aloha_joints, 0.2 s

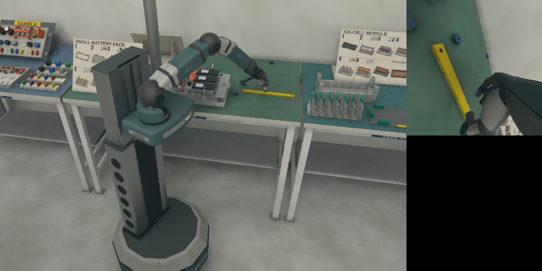R joints -76 63 70 0 -47, 261 724 888, 50 19 -84, -36 93 -1, 23, tips 16 20 106, 16 73 108, 6 44 74. Torso joints 683. Base. Camera 935 -912 1947, -44 64 -63, 83 56 -1
[-1.319, 1.097, 1.224, 0.000, -0.821, 0.24, 0.016, 0.020, 0.106, 0.016, 0.073, 0.108, 0.006, 0.044, 0.074, 0.683, 0.000, 0.000, 0.000]

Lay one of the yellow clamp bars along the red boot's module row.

[-1.321, 1.102, 1.218, 0.001, -0.820, 0.23, 0.016, 0.021, 0.106, 0.016, 0.071, 0.108, 0.006, 0.044, 0.074, 0.683, 0.000, 0.000, 0.000]
